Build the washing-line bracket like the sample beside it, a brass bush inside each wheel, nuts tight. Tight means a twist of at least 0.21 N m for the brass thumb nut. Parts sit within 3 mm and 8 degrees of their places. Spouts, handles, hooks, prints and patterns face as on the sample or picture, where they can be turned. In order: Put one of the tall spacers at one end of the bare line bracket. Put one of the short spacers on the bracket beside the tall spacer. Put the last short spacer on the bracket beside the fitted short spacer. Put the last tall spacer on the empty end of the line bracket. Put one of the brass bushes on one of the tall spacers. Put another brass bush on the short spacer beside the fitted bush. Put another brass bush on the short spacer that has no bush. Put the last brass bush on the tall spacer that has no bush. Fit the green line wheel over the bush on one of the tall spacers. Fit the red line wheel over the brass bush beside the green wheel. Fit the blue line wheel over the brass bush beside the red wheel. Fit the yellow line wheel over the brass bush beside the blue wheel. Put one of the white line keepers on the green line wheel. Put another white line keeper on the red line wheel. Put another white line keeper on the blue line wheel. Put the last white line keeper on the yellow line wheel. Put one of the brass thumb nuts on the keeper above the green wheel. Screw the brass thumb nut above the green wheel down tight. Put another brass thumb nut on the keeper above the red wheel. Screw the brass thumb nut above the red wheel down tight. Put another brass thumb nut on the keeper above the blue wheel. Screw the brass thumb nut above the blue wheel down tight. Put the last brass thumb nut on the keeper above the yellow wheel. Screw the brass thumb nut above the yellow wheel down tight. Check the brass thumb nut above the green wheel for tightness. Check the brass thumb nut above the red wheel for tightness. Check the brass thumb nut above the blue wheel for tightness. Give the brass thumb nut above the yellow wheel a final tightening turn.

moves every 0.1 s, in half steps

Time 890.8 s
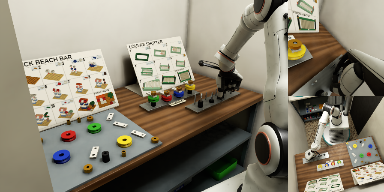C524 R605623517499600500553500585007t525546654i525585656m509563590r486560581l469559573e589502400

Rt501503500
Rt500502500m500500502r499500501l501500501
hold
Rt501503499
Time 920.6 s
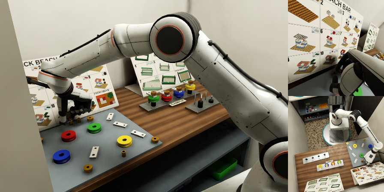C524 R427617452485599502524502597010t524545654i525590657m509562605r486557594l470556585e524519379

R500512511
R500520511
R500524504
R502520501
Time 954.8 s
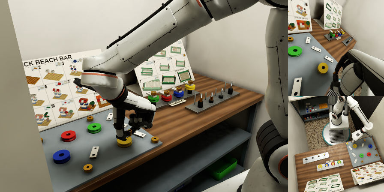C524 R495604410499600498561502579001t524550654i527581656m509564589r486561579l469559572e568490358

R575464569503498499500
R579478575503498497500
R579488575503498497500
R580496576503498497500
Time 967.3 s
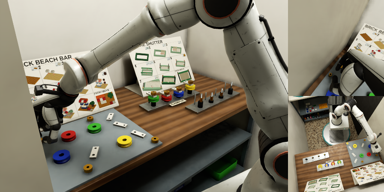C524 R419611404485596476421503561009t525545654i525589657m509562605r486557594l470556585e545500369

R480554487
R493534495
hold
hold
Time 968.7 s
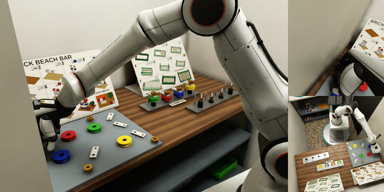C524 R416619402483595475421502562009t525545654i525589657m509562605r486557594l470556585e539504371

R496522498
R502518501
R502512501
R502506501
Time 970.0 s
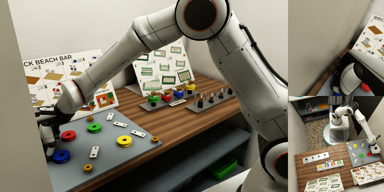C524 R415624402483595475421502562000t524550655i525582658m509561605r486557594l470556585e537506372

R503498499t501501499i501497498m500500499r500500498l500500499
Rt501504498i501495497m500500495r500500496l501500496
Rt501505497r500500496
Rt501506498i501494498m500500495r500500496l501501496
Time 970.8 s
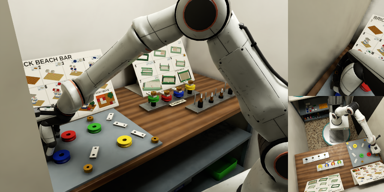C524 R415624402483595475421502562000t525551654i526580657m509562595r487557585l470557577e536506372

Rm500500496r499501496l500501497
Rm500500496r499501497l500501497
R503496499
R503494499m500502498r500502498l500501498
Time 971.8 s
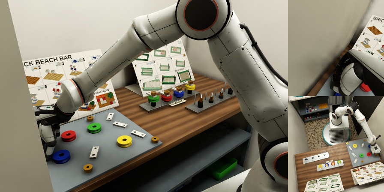C524 R415623402483595475421502562000t525551654i526580657m509564589r485561580l469559572e537506371

R507458503
R513436506
R529424515500504500500
R549424528500510500500
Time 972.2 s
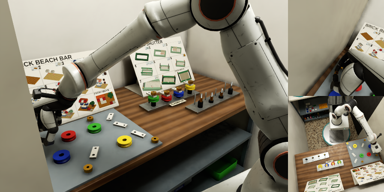C524 R419609405482595476423501564000t525551654i526580657m509564589r485561580l469559572e543501370

R568434540500516500500
R582452546501520498500
R589468551501520498500
R590482554501518498500
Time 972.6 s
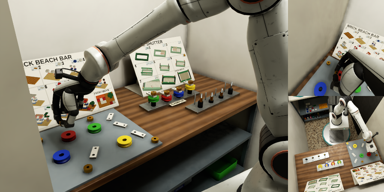C524 R437599416478595479433501574000t525551654i526580657m509564589r485561580l469559572e558494367

R592490555501518498500
R594496554501520498500
R594500554501520498500
R594500556501518498500
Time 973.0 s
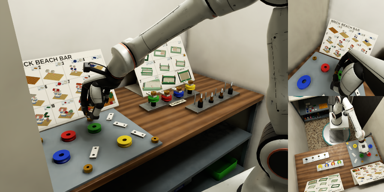C524 R456599428475595483445500583000t525551654i526580657m509564589r485561580l469559572e570490363

R592500555501518498500
R595500556501520498500
R594502556501520498500
R595502558501520498500
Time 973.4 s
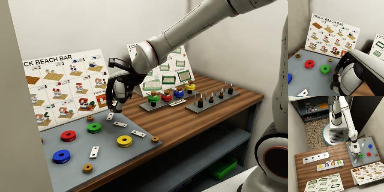C524 R476599440472595487457500590000t525551654i526580657m509564589r485561580l469559572e578489360

R594500556503520499500
R595500556503520497500
R595500556502520496500
R595500558501520498500
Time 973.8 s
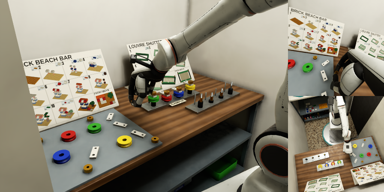C524 R495598452470595492471499596000t525551654i526580657m509564589r485561580l469559572e583488356

R595502556501520498500
R595502556502520496500
R595500556502520496500
R595500556501520498500
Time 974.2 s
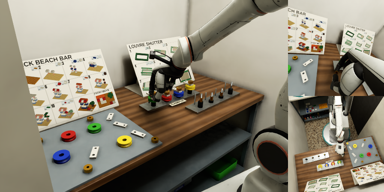C524 R515598465470595496486499599000t525551654i526580657m509564589r485561580l469559572e585488355

R594502556501520498500
R595502556503520497500
R595502556503520497500
R595502556501520498500
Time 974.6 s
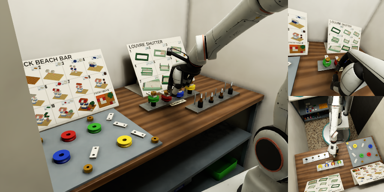C524 R535598477469595502500498600000t525551654i526580657m509564589r485561580l469559572e585488356

R594502556501520498500
R595502556502520496500
R594502556502520496500
R595500556503522497500
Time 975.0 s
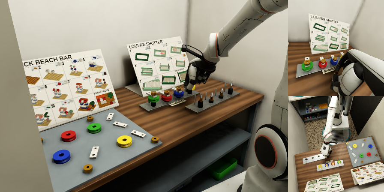C524 R555598490470595506515498599000t525551654i526580657m509564589r485561580l469559572e585488362

R595500556503522499500
R594502554501520498500
R594502554502520496500
R594502556503520497500
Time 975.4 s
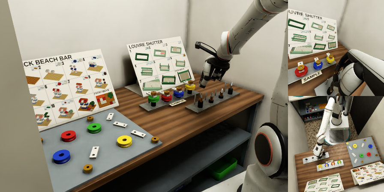C524 R574598502472595511529498596000t525551654i526580657m509564589r485561580l469559572e587490370

R592500555503520497500
R594500556501522498500
R594500554501522498500
R594500554503522497500
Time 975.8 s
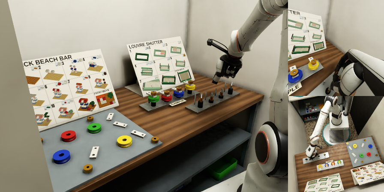C524 R594599514474595515544498590000t525551654i526580657m509564589r485561580l469559572e590492380

R594500556503518497500
R592500555502516496500
R587504551502512496500
R580506547
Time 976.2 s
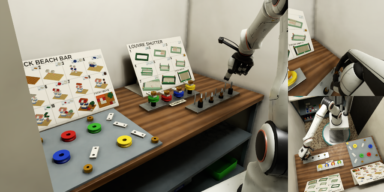C524 R613599526476595518552497585000t525551654i526580657m509564589r485561580l469559572e595497390

R566512539503502499500
R541520522
R518518508
R506508502
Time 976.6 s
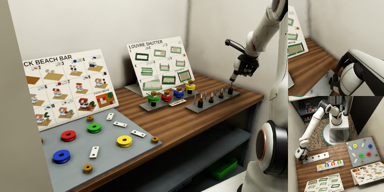C524 R621603531476595518552497585000t525551654i526580657m509564589r485561580l469559572e599501397

hold
hold
R501498498
hold
R501500498
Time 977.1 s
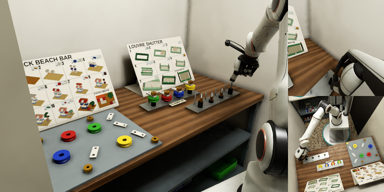C524 R621603531476595519552496585000t525551654i526580657m509564589r485561580l469559572e599501397

R499506497499500497500
R499508497
R498508499
R499506497
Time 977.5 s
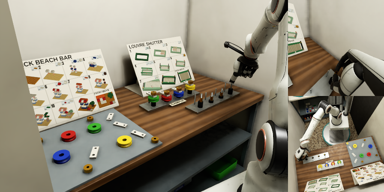C524 R621605531477596518552496585000t525551654i526580657m509564589r485561580l469559572e599501398

R499506497
R499506497
R501508498
R501510498
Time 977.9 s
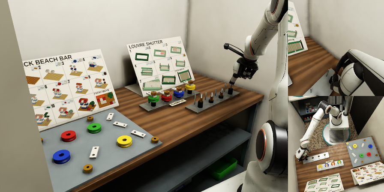C524 R621607531478596518552496585000t525550654i526580657m509564589r485561580l469559572e599502399

R501510498
R499510497
R499510497
R500508500
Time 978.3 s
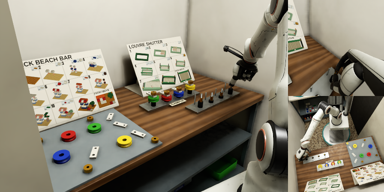C524 R621610531477596518552496585000t525551654i526580657m509564589r485561580l469559572e599502400

R500508500
R499508497
R499510497
R501510498
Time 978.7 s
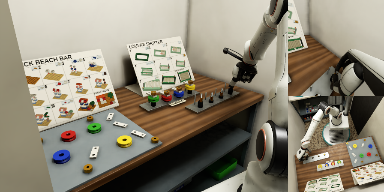C524 R621612531477596518552496585001t525550654i526580657m509564589r485561580l469559572e599503400

R501508498
R499508497
R499508497
R501508498
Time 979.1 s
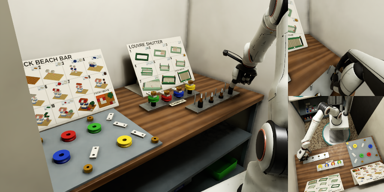C524 R621614531478596518552496585001t525550654i526580657m509564589r485561580l469559572e600504401

R501508498
hold
hold
R499498497
hold
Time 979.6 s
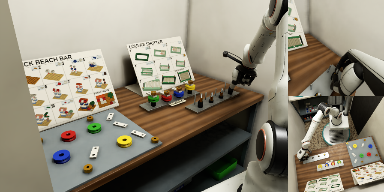C524 R621615531478596518552496585001t525550654i526580657m509564589r485561580l469559572e600504402

hold
hold
hold
R497498497
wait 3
Rt500503499i500497498
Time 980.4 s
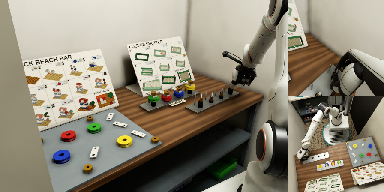C524 R621615531477596518552496585001t525550654i526580657m509564589r485561580l469559572e600504402

Rt499500500i500499500
Rt500499500i500501500
Rt500498500i500502500
Rt501498500i500502500
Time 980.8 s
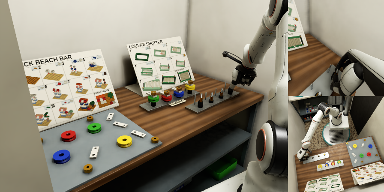C524 R621615531477596518552496585003t524549654i526582657m509564589r485561580l469559572e600504402

Rt501497500i500503500
Rt500496500i499506500m500498506r500500504l501498504
Rt500498500m500497510r500498505l500498504
Rm500497511r500497510l501497508
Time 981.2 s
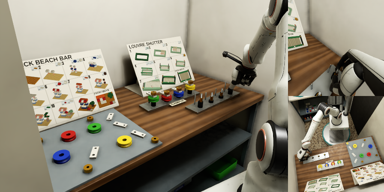C524 R621616531477596518552496585008t525545654i525587657m509562595r485560583l469558575e600504402

Rm500500509l500499505
Ri500500499m500500503r500500505l501500504
Rm500500503r500500503l501500502
Rm500501503r500500503l501500502
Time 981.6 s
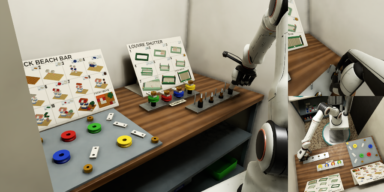C524 R621616531477596518552496585008t525545654i525588656m509561602r486558591l469556581e600504402

Rm500501503l500500502
Ri500499500l500500502
R499492497r500499501
R499482497l501499501
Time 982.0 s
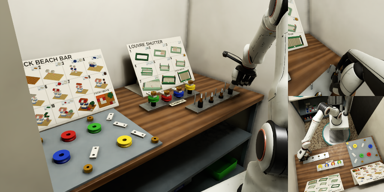C524 R621615531477596518552496585008t525545654i525588656m509562605r486557593l469556584e600504402

R499464497
R499448497
R501436498
R501434498
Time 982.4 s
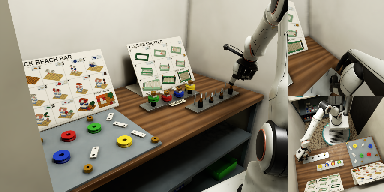C524 R621605531478596519552496585008t525545654i525588656m509562605r486557594l470555584e599501398

R499444497
R498458499
R498476499
R499490497
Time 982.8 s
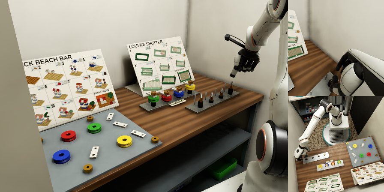C524 R621596531478596518552496585008t525545654i525588656m509562605r486557594l470555584e598499395

hold
hold
hold
Rt500499502i499502503m500500501
Rt500491510i498514514m499501516
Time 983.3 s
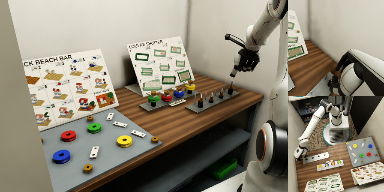C524 R621596531477596518552496585010t525544656i524590659m509562606r486557594l470555584e598499395

Rt499469522i501535522m498513545
Rt498451519i507550516m496551565
Rt500455510i506540505m500581552
Rt498472500i507521498m502570524
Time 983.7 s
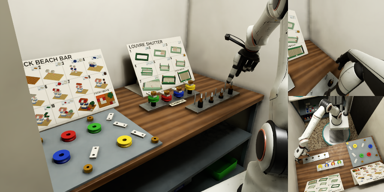C524 R621596531477596518552496585121t524493677i529644678m506626678r486557594l470555584e598499395

Rt498488498i505507498m503538503
Rt498495498m502512499
hold
R492498494t500507501i500498499m500493500
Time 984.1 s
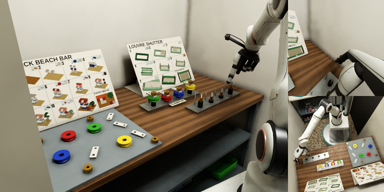C524 R620596531477596518552496585136t522485675i534643679m509648678r486557594l470555584e598499395

R476498485498498499500t500513501i500493499m500488500
R452496475499494497500t500516501i500491499m500488500
R429496463499490497500t499512500i500490499m500488500
R415496455497488497500t499512500i500488500m500488500
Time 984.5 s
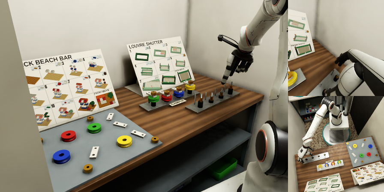C524 R609596525478596517548496588107t521503677i533631678m509632678r486557594l470555584e594497390

R408498451495488496500t500513500i500487500m500488500
R402498449495486496500t500513500i500487500m500488500
R402498449497486497500t500511500i500487500m500488500
R402498449496486498500t500509500i500489500m500488500
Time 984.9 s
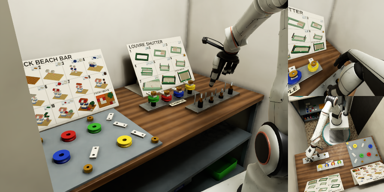C524 R588596514481597513539496592075t521519677i533614678m509616678r486557594l470555584e588492380

R402498449494488498500t501500500i500499500m500499500
R404496450495488496500t501505500i500498500m500498500r500501497l501501498
R401498451497486497500t500502500i500497500m500496500r500501500l501500500
R403498452496486498500t500504500i500496500m500495500r500500501l500500501
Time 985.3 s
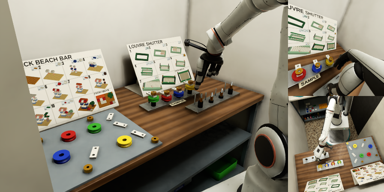C524 R567595503483598509530496595066t522523677i533610678m509611678r486557593l470556584e585490372

R402498449496486498500t500502500i500499500m500499500r500500501
R402498449496488498500t500508499i500497500m500498499r500500497l500500498
R402500449496488498500t500501500i500499500m500499500r500500499l501500500
R402500449495486496500t499498500r500500501
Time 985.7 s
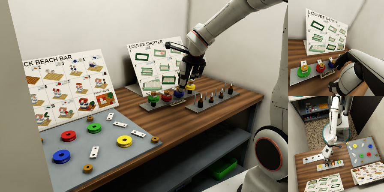C524 R546595492486599506521497598060t522527676i533608678m509609677r486557592l470555584e583489366

R404498450495486496500i500501500
R404498450496486498500t500498500l500500501
R402498449496486498500
R404498450497488497500
